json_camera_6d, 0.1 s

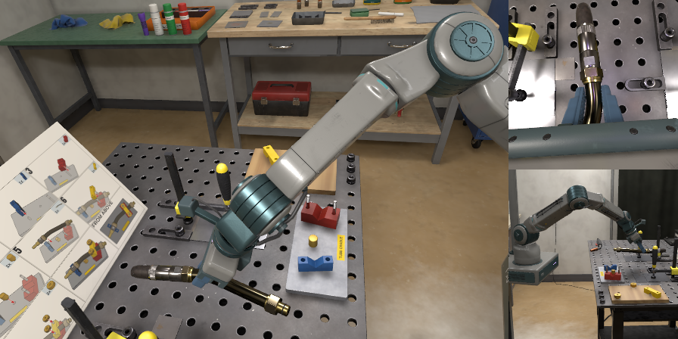R -95 190 623, -47 63 62, 17 -63 76, 22. Base. Camera 626, -8 -78 -62
{"arm": {"position": [-0.095, 0.190, 0.623], "rotation": [-0.868, -0.460, -0.186, 0.169, -0.627, 0.760], "gripper": 0.022}, "base": [0.000, 0.000, 0.000]}

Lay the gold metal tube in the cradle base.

{"arm": {"position": [-0.074, 0.168, 0.621], "rotation": [-0.878, -0.371, -0.303, -0.006, -0.624, 0.782], "gripper": 0.000}, "base": [0.000, 0.000, 0.000]}
